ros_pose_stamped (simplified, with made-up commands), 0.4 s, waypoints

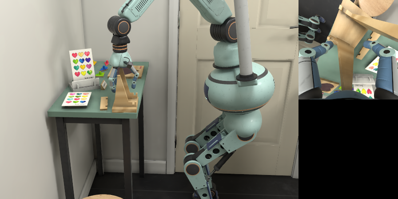R 413 302 79, 0 0 -100, 100 10 0, 85, tips 0 -50 147, 44 25 147, -43 25 147. Camera 124 1626 586, 12 -91 -39, -99 -12 -1
pose: {position: {x: 0.4128, y: 0.3016, z: 0.0788}, orientation: {x: 0.671, y: 0.741, z: 0.001, w: 0.002}}
gripper: {position: 0.0848}
thumb: {thumb_x: 0.0000, thumb_y: -0.0502, thumb_z: 0.1466}
index: {index_x: 0.0440, index_y: 0.0251, index_z: 0.1467}
middle: {middle_x: -0.0434, middle_y: 0.0255, middle_z: 0.1465}

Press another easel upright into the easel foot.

pose: {position: {x: 0.4118, y: 0.2993, z: 0.0671}, orientation: {x: 0.673, y: 0.739, z: 0.007, w: 0.006}}
gripper: {position: 0.0840}
thumb: {thumb_x: 0.0000, thumb_y: -0.0497, thumb_z: 0.1461}
index: {index_x: 0.0440, index_y: 0.0258, index_z: 0.1470}
middle: {middle_x: -0.0434, middle_y: 0.0254, middle_z: 0.1466}
